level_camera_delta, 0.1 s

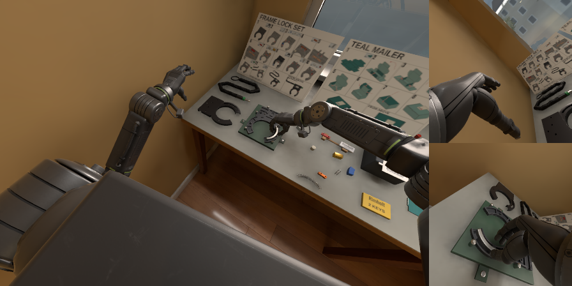R 265 542 404, -3 100 0, -70 -2 71, 17, tips 13 24 104, 20 54 105, 5 54 106, -9 34 55, -18 33 49. L -96 367 483, 28 71 64, -28 70 -65, 81, tips 13 10 103, 18 -89 104, 3 -90 105, -11 -90 102, -24 -88 86. Base. Camera 1365, 0 84 54, 100 0 0

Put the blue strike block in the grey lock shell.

R511478510500500500499t500501500i500501500m500500500r500500500l500500500 L500500500t500500500 B500500500
